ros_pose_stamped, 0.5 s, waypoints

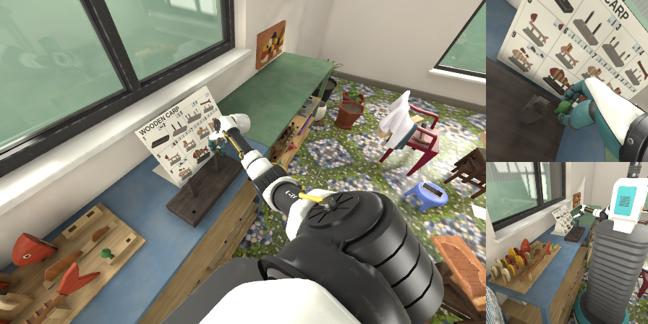R 589 -402 86, 0 3 -100, 97 25 1, 22, tips 15 28 125, 24 66 125, 6 64 126, -9 40 60, -20 37 55. Base. Head -43 49. Camera 50 -58 740, 48 -44 -76, -68 -73 0
pose: {position: {x: 0.5886, y: -0.4018, z: 0.0856}, orientation: {x: -0.610, y: -0.792, z: -0.012, w: 0.010}}
gripper: {position: 0.0220}
thumb: {thumb_x: 0.0151, thumb_y: 0.0280, thumb_z: 0.1248}
index: {index_x: 0.0237, index_y: 0.0664, index_z: 0.1254}
middle: {middle_x: 0.0059, middle_y: 0.0638, middle_z: 0.1255}
ring: {ring_x: -0.0094, ring_y: 0.0401, ring_z: 0.0603}
little: {little_x: -0.0204, little_y: 0.0375, little_z: 0.0550}
base: {forward: 0.0000, left: 0.0000, turn_left: 0.000}
head: {pan: -0.750, tilt: 0.855}

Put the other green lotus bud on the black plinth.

pose: {position: {x: 0.5886, y: -0.4020, z: 0.1885}, orientation: {x: -0.611, y: -0.792, z: -0.012, w: 0.010}}
gripper: {position: 0.0488}
thumb: {thumb_x: 0.0151, thumb_y: 0.0147, thumb_z: 0.1247}
index: {index_x: 0.0236, index_y: 0.0789, index_z: 0.1253}
middle: {middle_x: 0.0059, middle_y: 0.0783, middle_z: 0.1253}
ring: {ring_x: -0.0100, ring_y: 0.0404, ring_z: 0.0662}
little: {little_x: -0.0212, little_y: 0.0391, little_z: 0.0589}
base: {forward: 0.0001, left: -0.0001, turn_left: 0.000}
